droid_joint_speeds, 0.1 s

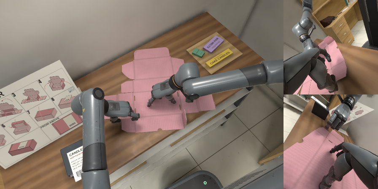R joints 45 39 -76 94 54 -34 1, 522 2 15, 1 1 -100, 42 91 1, 69, tips 17 -13 122, 29 102 125, 6 44 75, -13 40 67. L joints 21 29 -18 84 77 -91 -83, 504 176 43, -2 -11 -99, 25 96 -11, 28, tips 17 -16 107, 27 -77 109, 6 -44 75, -13 -40 67. Torso joints 762. Base. Camera 158 201 858, 46 -15 -88, -43 -90 -7

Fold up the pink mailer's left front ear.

[0.00, 0.00, 0.00, 0.00, 0.00, 0.00, 0.00, 0.44, 0.000, 0.000, 0.000, 0.000, 0.000, 0.000, 0.000, 0.000, 0.000, 0.000, 0.000, 0.000, 0.00, 0.00, 0.00, 0.00, 0.00, 0.00, 0.00, 0.71, 0.000, 0.000, 0.000, 0.000, 0.000, 0.000, 0.000, 0.000, 0.000, 0.000, 0.000, 0.000, 0.000, 0.000, 0.000, 0.00]
